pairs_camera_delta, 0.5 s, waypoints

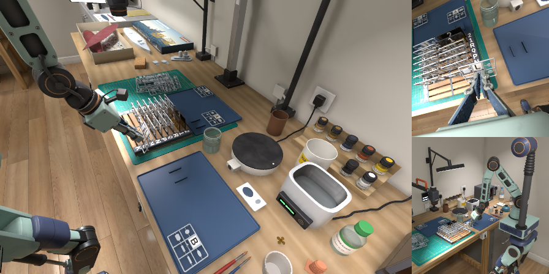R -226 -3 668, 35 43 83, 49 67 -56, 3. Base. Camera 1338, 6 -73 -68

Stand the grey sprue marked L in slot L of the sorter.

position x=-31 y=-27 z=+29 rotation rx=+8.2 ry=+13.7 rz=-14.5 grip=-3
